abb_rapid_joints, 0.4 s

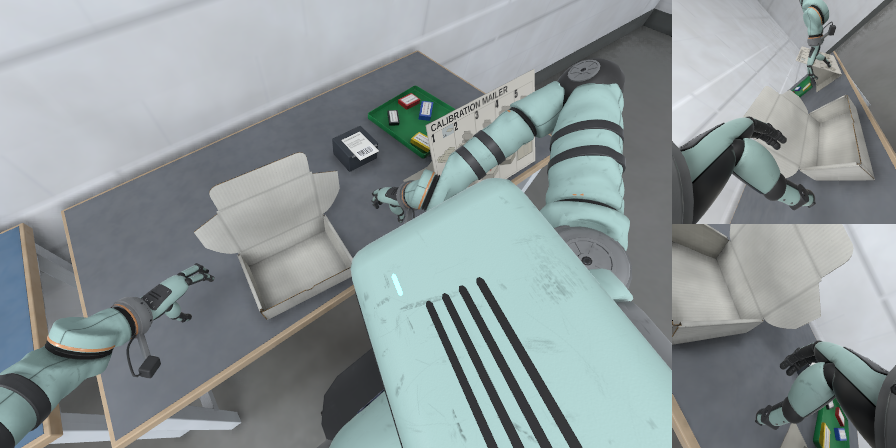R joints 98 80 -117 138 49 -68 108, 404 -251 168, 3 -17 -98, 98 19 0, 58, tips 13 4 105, 18 75 106, 4 75 105. L joints 126 85 -142 119 -4 20 84, 437 219 262, 12 -23 -97, -46 85 -26, 68, tips 13 1 104, 17 -79 105, 3 -79 105. Torso joints 282. Base. Camera 89 107 842, 46 -29 -84, -59 -80 -5
T_ROB_R: MoveAbsJ [97.8,80.2,-117.0,138.2,49.0,-67.9,107.6], vmax, fine, tool0;
T_ROB_R: g_MoveTo 58.3;
T_ROB_R: Set_thumb [12.6,3.7,104.9];
T_ROB_R: Set_index [17.8,74.6,105.7];
T_ROB_R: Set_middle [3.6,74.7,105.3];
T_ROB_L: MoveAbsJ [126.5,85.4,-141.7,119.4,-3.5,19.7,84.2], vmax, fine, tool0;
T_ROB_L: g_MoveTo 68.0;
T_ROB_L: Set_thumb [12.7,1.4,104.4];
T_ROB_L: Set_index [17.4,-79.1,105.2];
T_ROB_L: Set_middle [3.3,-79.3,105.0];
Set_torso [281.9];
Set_base [0.0,0.0,0.0];

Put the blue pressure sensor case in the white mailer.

T_ROB_R: MoveAbsJ [97.7,80.1,-117.0,137.9,49.0,-67.6,107.4], vmax, fine, tool0;
T_ROB_R: g_MoveTo 57.9;
T_ROB_R: Set_thumb [12.7,4.5,104.9];
T_ROB_R: Set_index [17.8,74.7,105.7];
T_ROB_R: Set_middle [3.6,74.9,105.3];
T_ROB_L: MoveAbsJ [126.3,85.1,-141.5,119.2,-3.4,19.7,84.2], vmax, fine, tool0;
T_ROB_L: g_MoveTo 68.2;
T_ROB_L: Set_thumb [12.7,1.3,104.5];
T_ROB_L: Set_index [17.4,-80.1,105.1];
T_ROB_L: Set_middle [3.3,-80.1,105.0];
Set_base [-26.9,-75.6,10.4];
